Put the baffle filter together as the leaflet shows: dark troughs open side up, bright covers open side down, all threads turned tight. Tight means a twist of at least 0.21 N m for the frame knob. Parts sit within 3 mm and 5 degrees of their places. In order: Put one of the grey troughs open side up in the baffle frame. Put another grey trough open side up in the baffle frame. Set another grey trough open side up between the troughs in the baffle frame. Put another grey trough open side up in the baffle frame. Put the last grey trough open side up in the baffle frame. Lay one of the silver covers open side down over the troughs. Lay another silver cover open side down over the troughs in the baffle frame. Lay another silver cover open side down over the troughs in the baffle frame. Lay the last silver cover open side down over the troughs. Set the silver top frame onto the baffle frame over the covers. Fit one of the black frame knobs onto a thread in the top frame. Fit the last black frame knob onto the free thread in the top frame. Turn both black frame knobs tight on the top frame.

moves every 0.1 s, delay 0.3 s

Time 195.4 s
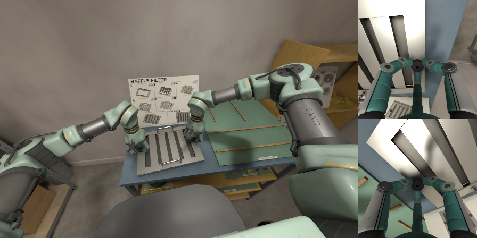C543 R520631352500600500446500584024t500480647i518511647m483510647e579540329 L450631335500600500423500436023t500520647i517490647m483490647e394580294

R501498498500568500500 L501497499500568500500
R500498498500571500500t500507497i489494495m508494496 L501498499501571500500i493506496
R500498498501572500500t500508496i488494494m509493495 L500498498501571500500t500492497
R500498498501572500500t500509496i487493493m511492494 L500498498501572500500t500491496i491507495m511505495
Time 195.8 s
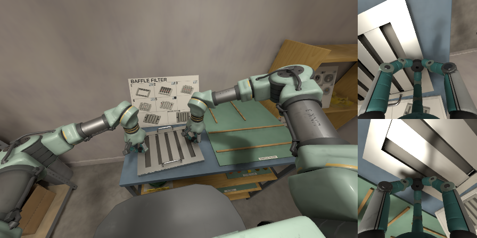C543 R520631351500600500480500598022t500481646i517510647m484510646e580541329 L451631335500600500405500468022t500519647i516490646m483491646e393577295

R500498499501572500500 L500498498500572500500t500490496i490507495m512505494
R500498499500572500500e500510501 L500497499500572500500t500489496i489508495m513506494
R500498499500572500500i487493494 L500497499500571500500
R500498499501572500500 L500498499500571500500i489508494
